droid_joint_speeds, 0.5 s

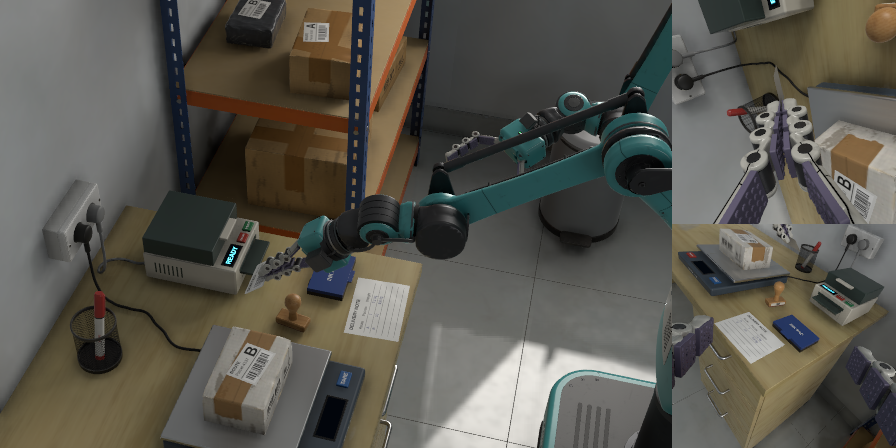R joints 6 27 167 69 52 101, 542 -43 205, 69 67 -29, 70 -71 4, 116. L joints 9 44 122 10 43 77, 837 273 187, 74 0 -67, -67 0 -74, 0. Torso joints 55. Camera 429 1486 1516, 17 -70 -69, -97 -25 2

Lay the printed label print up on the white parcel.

[0.00, 0.00, 0.00, 0.00, 0.00, 0.00, 0.00, 0.33, 0.08, -0.06, 0.29, 0.12, -0.43, 1.00, 0.000]
